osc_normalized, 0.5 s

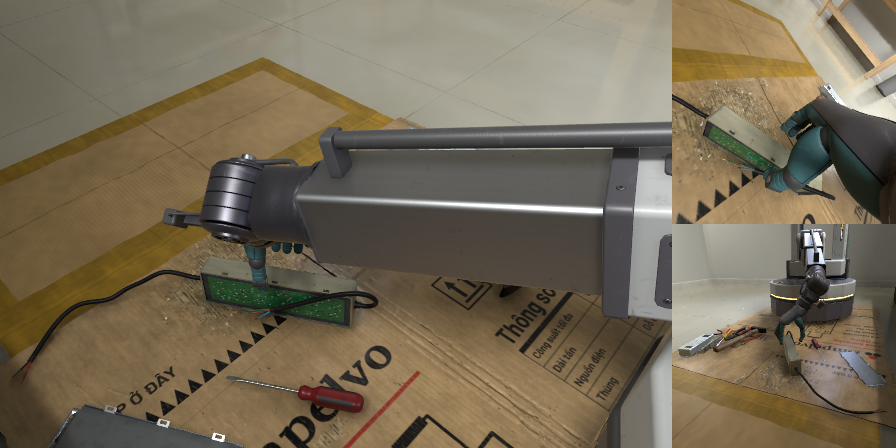R 744 129 104, -1 4 -100, 51 -86 -4, 62, tips 15 9 122, 21 86 123, 4 86 122, -13 86 120, -28 87 105. Camera 325 434 655, 51 -53 -68, -72 -69 0

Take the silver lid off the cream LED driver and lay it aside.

[0.012, -0.019, -0.131, 0.152, 0.090, -0.001, -0.34, 0.000, 0.000, 0.000, 0.000, 0.000, 0.000, 0.000, 0.000, 0.000, 0.000, 0.000, 0.000, 0.000, 0.000, 0.000]
